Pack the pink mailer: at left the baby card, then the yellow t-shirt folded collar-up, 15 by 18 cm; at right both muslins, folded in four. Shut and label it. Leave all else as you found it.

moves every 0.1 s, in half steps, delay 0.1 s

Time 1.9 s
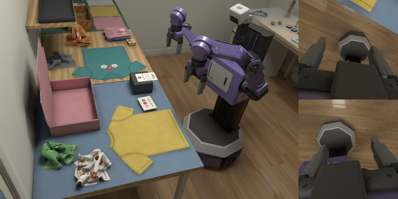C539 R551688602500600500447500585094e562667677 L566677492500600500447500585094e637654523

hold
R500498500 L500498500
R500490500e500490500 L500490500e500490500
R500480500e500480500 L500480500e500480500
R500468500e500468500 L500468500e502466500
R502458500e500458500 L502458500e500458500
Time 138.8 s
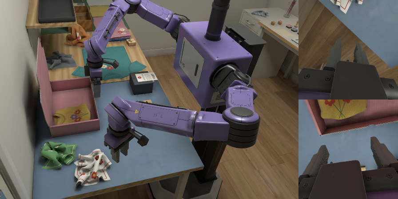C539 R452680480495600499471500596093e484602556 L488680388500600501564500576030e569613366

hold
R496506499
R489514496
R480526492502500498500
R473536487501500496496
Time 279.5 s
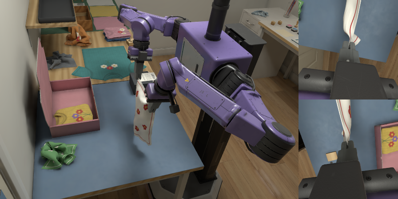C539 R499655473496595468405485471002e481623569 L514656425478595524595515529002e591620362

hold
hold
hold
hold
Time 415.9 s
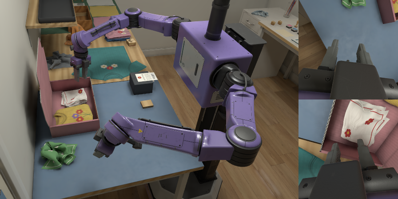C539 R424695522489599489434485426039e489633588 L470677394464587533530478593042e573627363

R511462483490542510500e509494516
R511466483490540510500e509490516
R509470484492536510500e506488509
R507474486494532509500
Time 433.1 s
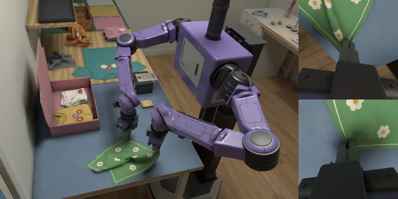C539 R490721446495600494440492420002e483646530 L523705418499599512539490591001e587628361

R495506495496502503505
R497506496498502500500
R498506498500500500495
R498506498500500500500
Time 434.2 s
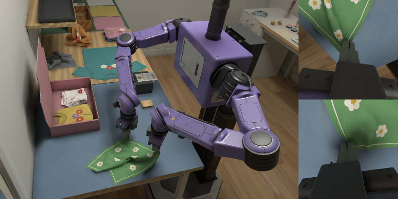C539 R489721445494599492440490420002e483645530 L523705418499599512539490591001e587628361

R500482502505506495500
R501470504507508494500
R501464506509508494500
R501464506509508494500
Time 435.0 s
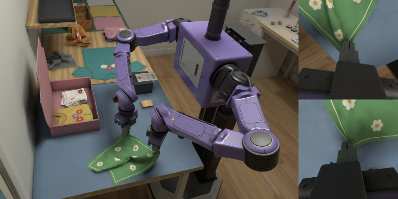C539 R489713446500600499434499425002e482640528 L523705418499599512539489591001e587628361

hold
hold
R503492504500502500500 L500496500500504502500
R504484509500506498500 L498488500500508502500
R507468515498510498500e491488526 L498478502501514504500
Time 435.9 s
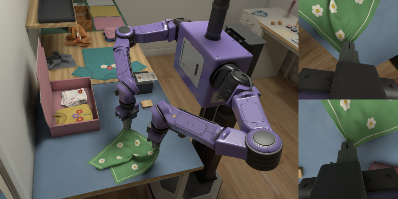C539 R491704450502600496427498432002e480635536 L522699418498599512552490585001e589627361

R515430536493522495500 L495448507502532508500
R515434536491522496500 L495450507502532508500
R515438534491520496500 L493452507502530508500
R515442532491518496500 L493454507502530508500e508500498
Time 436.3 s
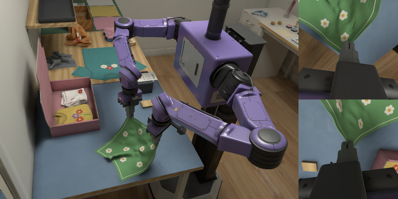C539 R494692456503599490418497443002e478628545 L521690419496599514568492573001e590625361

R514446530491518498500 L492454510502530510500
R516448529490518500500 L492454512502530512500
R517448531490516500500e504474548 L490452512501530514500
R517450531488516502500e505478552 L491452514501530516500
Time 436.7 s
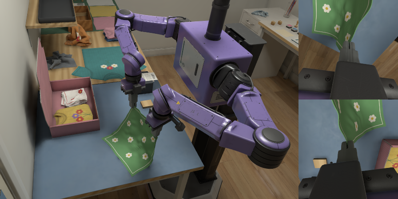C539 R497682462502599483412494453002e479622554 L520681421492598516581497559001e591625361

R515450532488516502500e507480552 L491452514501528516500
R514450530488516502500e509476545 L491450514503526516500
R514448528490514500500e511476543 L491450514503524514500
R511446526491512498500e512476538 L492446512504522511500
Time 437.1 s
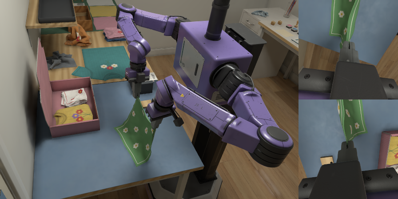C539 R500673467499597476408489462002e480618563 L518673424486597519590505544001e592623361

R509442523493510497500e512476536 L492444512504520509500
R506436521493508495500 L494436509504516507500
R506432519493508495500 L494432509503514505500
R503436516 L495436507503510504500
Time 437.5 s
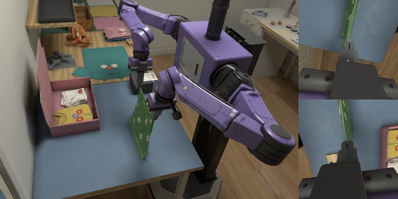C539 R501662471499596471406489468002e483614570 L517662426482596523594509533001e592621362

R504450511497504496500 L495450507503508504500
R502470508 L499472504
L498488500
hold
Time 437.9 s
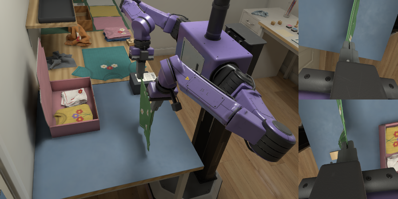C539 R502654473500595469405490470002e484610572 L516654427482595525595510529001e591619362

hold
hold
hold
hold
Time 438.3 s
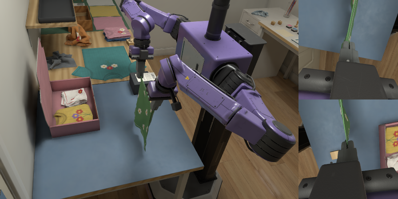C539 R502654473500595469405490470002e484610572 L516654427482595526595510529001e591619362

hold
hold
R500500500498502500500
hold
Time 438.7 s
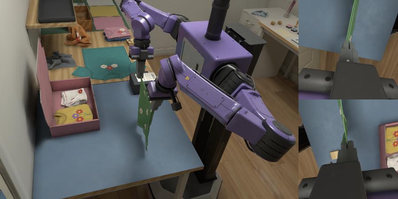C539 R502654473500595469405490470002e484610572 L516654427482595526595510529001e591619362

hold
hold
hold
hold
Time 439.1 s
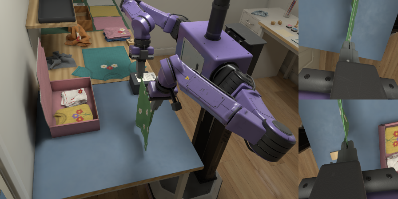C539 R502654473500595468405490471002e484610572 L516654427482595526595510529001e591619362

hold
hold
hold
hold
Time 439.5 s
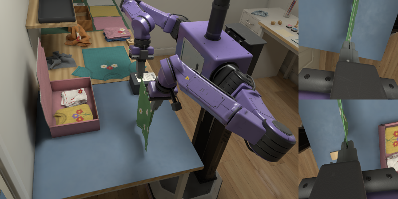C539 R502654473500595469405490471002e484610572 L516654427482595526595510529001e591619362

hold
hold
hold
hold
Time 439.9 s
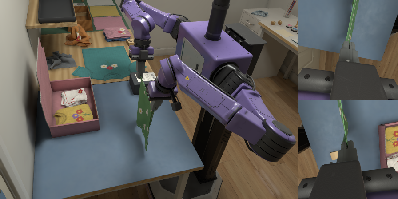C539 R502654473500595469405490471002e484610572 L516654427482595526595510529001e591619362

hold
hold
hold
hold
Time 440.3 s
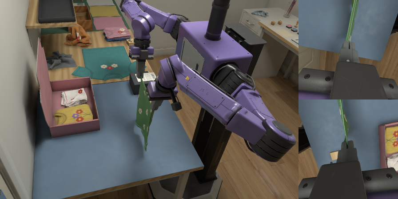C539 R502654473500595469405490471002e484610572 L516654427482595526595510529001e591619362

hold
hold
hold
hold
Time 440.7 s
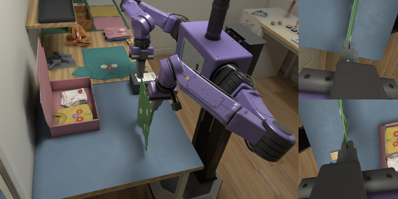C539 R502654473500595469405490471002e484610572 L516654427482595526595510529001e591619362

R500520500e496514499 L502518498
R498540502e494526499 L501538496
R496554503e492534502 L499554496
R492556500 L493556495
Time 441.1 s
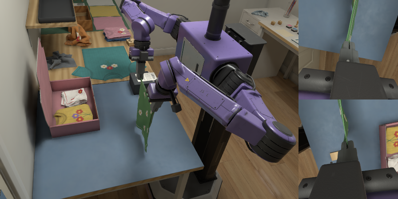C539 R502658474500595469405490471002e483614573 L516658426482595526595510529001e592621362

R483552497502500498500 L485552495500500498500
R474548493 L476546491502500498500
R463540489502500498500 L463542487501500496500
R454538487501500496500 L454540485501500496500
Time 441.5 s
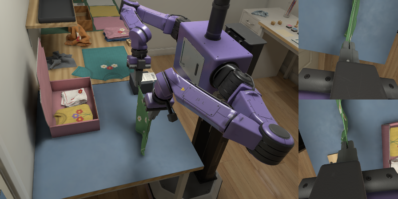C539 R498667473501595469405491471002e482619572 L513667425483595526595509529001e590622362

R448536484501500496500e493534493 L447536482501500496500
R443536483501500496500 L445534483501500496500
R446536485 L445536483
R446536485 L448536484
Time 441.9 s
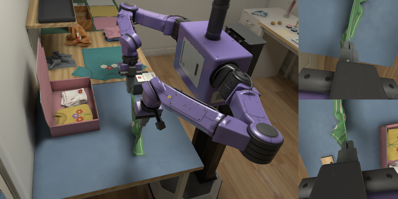C539 R489674470504595470405495471002e481624570 L504674422486595527595506529001e581621362

R448538484 L448538484
R445540483 L445540483
R443542481e494532483 L441544481e456514507
R441546481498500502500 L439544480498500502500
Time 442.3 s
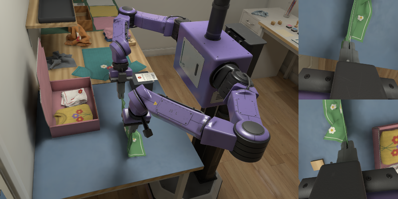C539 R479681467504595470405495470002e480628567 L494681419487595527596505529001e573622363

R441544483 L441542481499500504500
R448538484499502504500 L448536484
R459528488499502504500 L461528488499500504500
R472520491 L471520490
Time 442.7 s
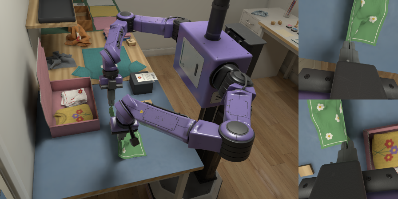C539 R469689464503595470405493471002e479633563 L484688416485595527595507529001e566624365

R485510495
L493504497
hold
hold
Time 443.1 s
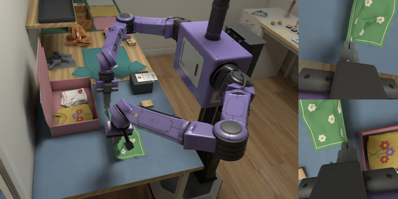C539 R467691463501595469405492471002e479633562 L481690415484595527595508529001e565625365

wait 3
R512502508506500507500 L513500505495498503500
R523504514513502514500e499486496 L528502509487498507500
R541506522519504523500e496480491 L546504515482498512500
R552506526522504526500e498476488 L557506517480498514500
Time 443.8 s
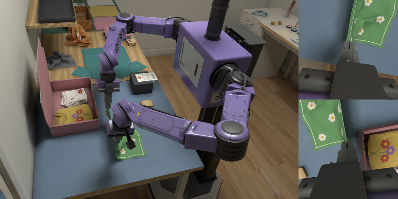C539 R469691464497596474405489471002e479631562 L484691416482596522595512529001e568624364

R554510526515502523500 L559512519484498513500e541510490
R551514522508502519500 L552516516488498513500
R545522519501502514500 L548524515492500510500
R543530520498500511500 L544530514496500509500
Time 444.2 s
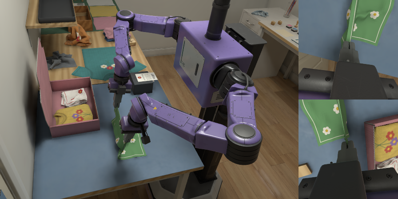C539 R478693468483597482407478472002e479629561 L494693419473595513593522529001e576626362

R541536520498500509500 L544536514498500509500
R540540518498500509500 L541540512498500509500
R538544517500500508500 L541542512495500507500
R536544515500500508500e500526500 L539546510495500507500
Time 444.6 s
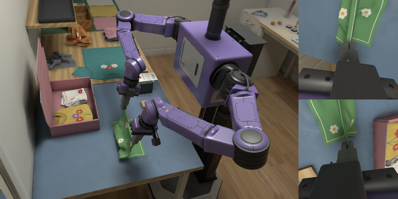C539 R486699471477595480408472472002e479631562 L502699422467594512592528528001e581629361

R534548516499500506500 L537548509497500507500
R533550514497500507500 L534550507497500507500
R529548512499500506500 L530548506497500505500
R524548509 L527548505497500505500
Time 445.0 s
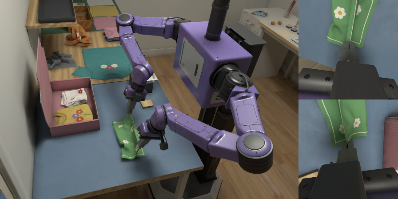C539 R492708474473594479410467472002e479636561 L508708424463592510590533528001e585633361

R518548509500500502500e503532495 L521548504
R514548507 L517548503
R509542506 L510542500
R505532505 L508534498
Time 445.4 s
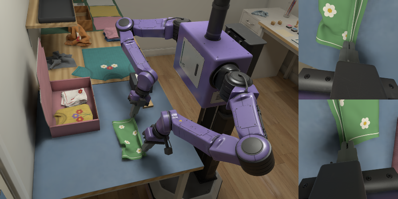C539 R496716475471593478410466472002e480641560 L512716425461592510590535528001e585635361

R503520504
hold
L499504496
hold
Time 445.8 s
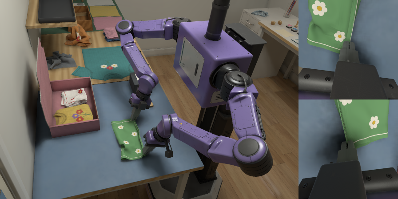C539 R496719475472593478410466472002e480642560 L512719426461592510590535528001e584636361

hold
hold
R498500502502500498510 L502502498499500496510
R498500502501500496506 L502502498501500494507
R500500502503500493500 L502500498502500491507
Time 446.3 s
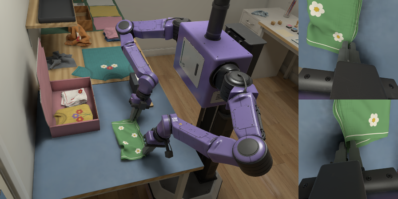C539 R496719475473594479410467472010e480642561 L513719425463592510590533528006e584635361

R502500500502500491500 L502500500502500489500
R502500500504500489511 L504498499502500489511
R504500501504500489500 L504498501504500489500
R502498502504500489507 L506498501503500487505
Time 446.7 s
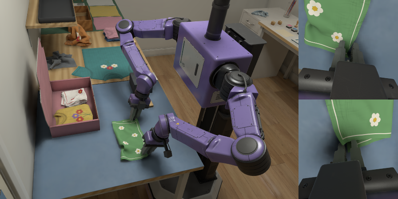C539 R497719475478596481408473471017e480641561 L513719425468594512592527528017e582635362

R504498501503500487500 L504498501503500487500
R502498502503500487504 L504498501503500487504
R505498503503500487500 L504498501503500487500
R503496504504502489503 L504494501503500487503
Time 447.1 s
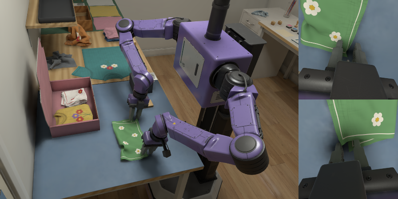C539 R497719476486597483406481471025e480640561 L514719425476596514594519529026e580634362

R501484504504504489500e499494506 L502480498503500487500e502494500
R497470505504506489500e500486508 L499466494502500489500
R495458505504508489500e498478513 L496456493500498490500
R493456507502510491505e499472515 L494454493498498492504
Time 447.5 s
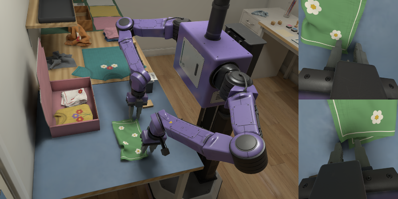C539 R497715476492599485404488474028e480638563 L514714425483597515595512529029e580632362

R490460510501514494500e501480516 L491462494497496495500
R486468513499516494500e502480522 L491472494497492495500
R485474517499520494500e504486530 L491480494497486496500
R484476522496522493505 L489482496499482496500
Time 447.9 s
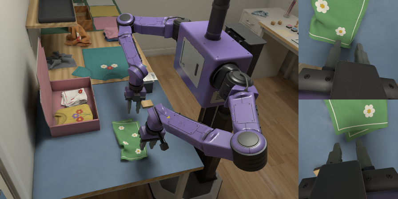C539 R495708479494599485402492483033e480634566 L512708423486598513594509533033e579630362

R484476524496526493500 L489484496499478496500
R483478528496528493500 L489486496499476496504
R482478530496532493500 L491486496499472496500
R480478533494532491504 L491486496499468494505
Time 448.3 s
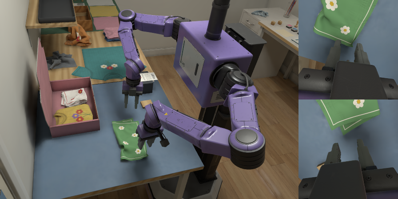C539 R492704483496599484400496500038e482632573 L510705423486599510588507547037e577628362

R479478535494534491500 L491486496501466494500
R477480537494536491503e521494553 L489488496501462494500
R477480539494538491500e523496554 L489488494501460494500
R477480539494538491500e526500556 L491488496501458494500
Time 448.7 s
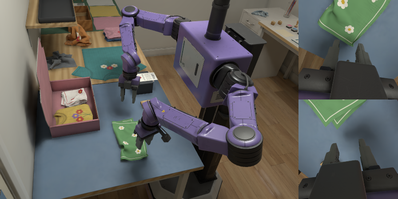C539 R488700490498598481403502522045e486631583 L509703422488599507575504566038e574626363

R475480540492538491500 L491488496501458494500
R476484542492538491505 L491490496501458494503
R476484542492540491500 L491492496501456494500
R474484542494540491500 L491492496501456494503e488494502
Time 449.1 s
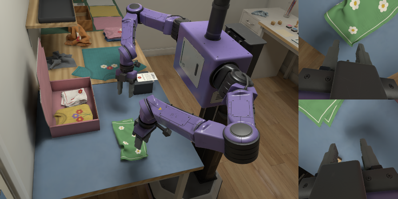C539 R484697497498597476411509545050e492630593 L507701421490599505555501583041e572624364

R474484542494540491500 L493492495501454494500e490496502
R476486542493538493504 L493492495501454494500
R478488541493538493500 L491492498501456496500
R478488541493536493500 L491492498501458496500
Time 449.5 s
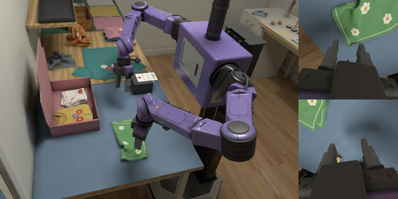C539 R479694505496596472425516564054e499630601 L505700420493600503530499596042e570623364

R477488539494536491500 L493494497501458494500
R477488537494534493503 L493494497501458494503
R479490537494532493500 L496496499503460493500
R481490535494530493500 L493494497503464495500
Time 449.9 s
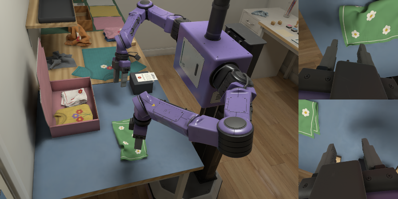C539 R475692512494595469442522578057e505630608 L504698420496600503504498600045e567620365

R482492532495528495500 L496496499501466496500e494498501
R482492530495526495500 L496496499501468496500
R485494526495524497500 L496498499501472496500
R486494523495522497503 L496498499502476498500
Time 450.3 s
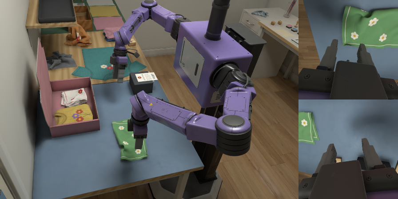C539 R472691517492594467456526586057e511630611 L503698420498600503483497599045e566620366

R489496518497518496500 L498498498500480498500
R491496516497514496500 L498498498500482498500
R494498511 L498498498500488498500
R495498507498506498500 L498498500502492500500
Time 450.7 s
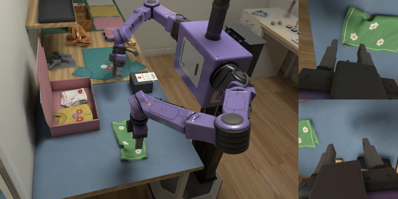C539 R471690520491594466465529589060e514630613 L503697419499600503472497596045e565619366

L500500500
R500500502500502500500
R500500500
R500500500
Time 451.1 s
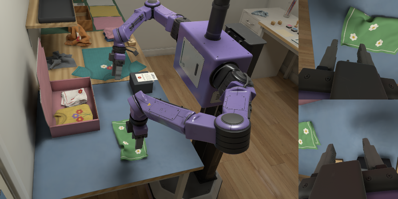C539 R470690521490594466466529590060e514630614 L503697419499600504471496596045e565619366

hold
L500502500500500500504
L496518499498502500500
L489540496498504500508
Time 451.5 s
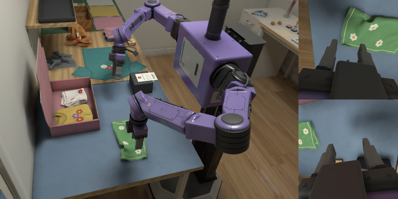C539 R470690521490594466466529590060e514630614 L503698419499600503471496596049e565619366

L482568493498508498500e473530506
L480584492500508498500
L484580493500508500500
L489564496
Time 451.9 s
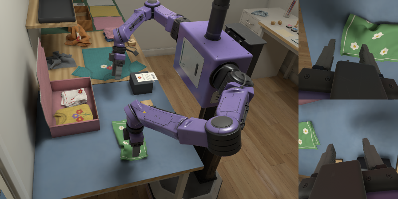C539 R470690521491594466466529590060e514630614 L499711418500600503475497597054e560624368

L495548497
L500538500
L500532500
L500526500
